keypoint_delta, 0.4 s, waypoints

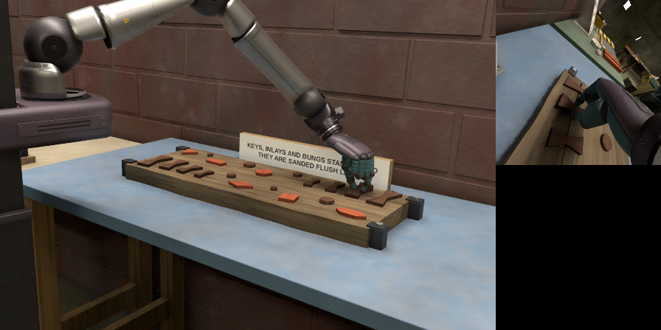R 280 384 1229, 11 99 -8, 80 -14 -58, 1, tips 16 36 124, 16 59 125, 6 45 62, -10 44 55, -22 42 50. Base. Camera 444, 1 27 96, 100 -3 0

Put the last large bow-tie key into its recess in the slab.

R499512501504500497497501503t503524491i505477490m500500501r500500500l500500500 B500500500
